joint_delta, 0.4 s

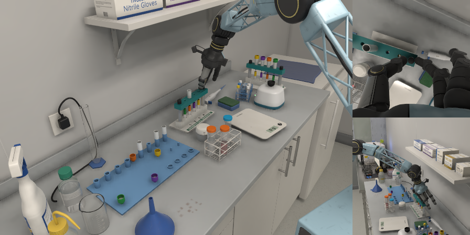R joints -5 40 -17 77 31 53 30, 912 -20 1057, 28 20 -94, 60 -80 1, 18, tips 0 -22 176, 30 100 173, 0 19 178, -30 99 175. Torso joints 479. Base. Camera -106 710 1592, 76 -43 -50, -52 -85 -5

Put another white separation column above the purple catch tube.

R519469533508512518434510t500496500i500521486m500505500r500523486 B500500500
